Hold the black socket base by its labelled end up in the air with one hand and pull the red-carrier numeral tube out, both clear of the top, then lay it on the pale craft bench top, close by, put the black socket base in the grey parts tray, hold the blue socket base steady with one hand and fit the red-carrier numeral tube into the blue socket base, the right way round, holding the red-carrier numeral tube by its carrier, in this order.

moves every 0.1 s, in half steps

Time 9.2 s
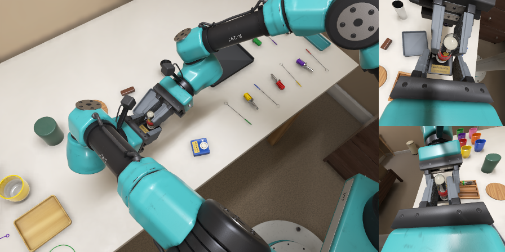C563 R483672339431520431429501571023 L483680341561553559570500428050

R500498500
hold
hold
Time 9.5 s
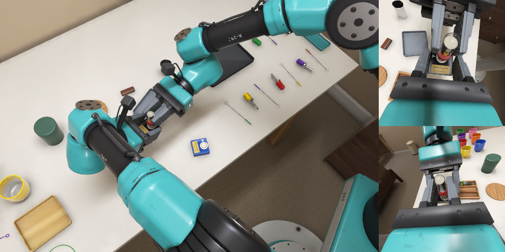C563 R483672339431520431429501571023 L483680340561553559570500428050

R520492518 L488506492500498500500
R537486537502498498500 L476516488500496500500
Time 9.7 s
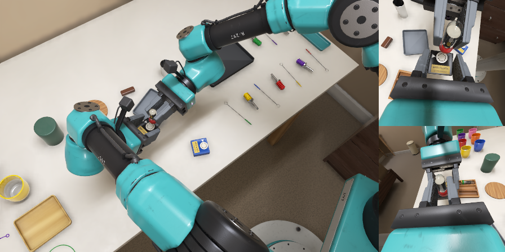C563 R486671342431520431429501571023 L481681339560553560571500429050

R541492541508498494500 L482532512500492500500
R532504529516496490500 L497544542498486500500
